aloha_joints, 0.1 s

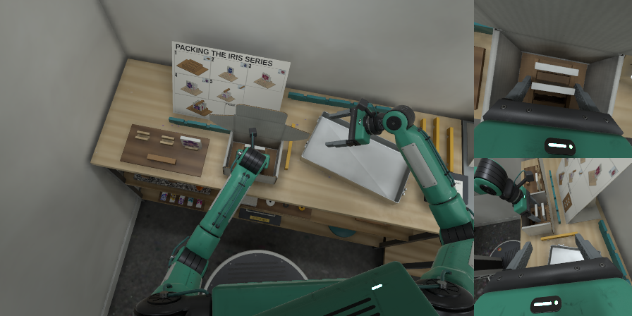R joints 28 42 -27 99 83 -73 -50, 596 -215 255, 18 69 -70, 97 -24 1, 90. L joints 15 2 -34 90 2 -79 21, 581 30 65, 39 -9 -92, -24 -97 -1, 89. Torso joints 827. Base. Camera 163 126 1270, 33 -3 -94, -4 -100 2
[0.269, 0.038, -0.589, 1.565, 0.033, -1.385, 0.362, 0.81, 0.480, 0.727, -0.474, 1.734, 1.444, -1.279, -0.866, 0.82, 0.827, 0.000, 0.000, 0.000]

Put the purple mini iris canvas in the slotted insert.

[0.271, 0.038, -0.589, 1.574, 0.033, -1.396, 0.362, 0.81, 0.480, 0.727, -0.473, 1.734, 1.444, -1.279, -0.866, 0.82, 0.827, 0.000, 0.000, 0.000]
